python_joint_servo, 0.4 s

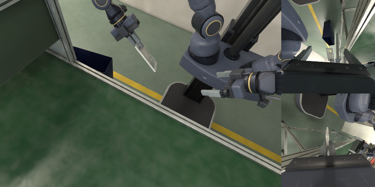R joints 48 21 -2 88 15 95 -76, 317 -410 1001, -6 74 -67, -39 60 70, 6. L joints 11 37 52 110 -9 42 -64, 350 -78 1023, -16 -64 -75, 97 -26 1, 110. Torso joints 508. Camera 810 -210 1503, -49 -15 -86, -47 88 12
right.servo_j([0.841, 0.365, -0.038, 1.535, 0.267, 1.657, -1.331])
right.gripper.move(0.006)
left.servo_j([0.188, 0.642, 0.899, 1.911, -0.149, 0.738, -1.109])
left.gripper.move(0.110)
torso.move(0.508)

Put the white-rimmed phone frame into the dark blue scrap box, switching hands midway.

right.servo_j([0.961, 0.394, -0.068, 1.526, 0.061, 1.574, -1.735])
right.gripper.move(0.001)
left.servo_j([0.182, 0.546, 0.916, 2.023, -0.137, 0.721, -1.062])
